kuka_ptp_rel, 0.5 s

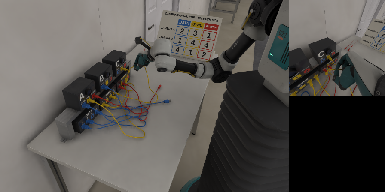R joints 4 22 110 -20 -90 106, 458 -444 168, 53 -6 -85, -11 -99 0, 0, tips 18 37 106, 19 52 108, 7 45 63, -10 43 56, -22 42 51. Torso joints 452. Base. Camera 581 479 722, -15 -77 -62, -98 18 1

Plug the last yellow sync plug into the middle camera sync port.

PTP_REL {A1 -2.19, A2 8.46, A3 0.48, A4 7.25, A5 -7.85, A6 6.12}
GRIP(0.1)
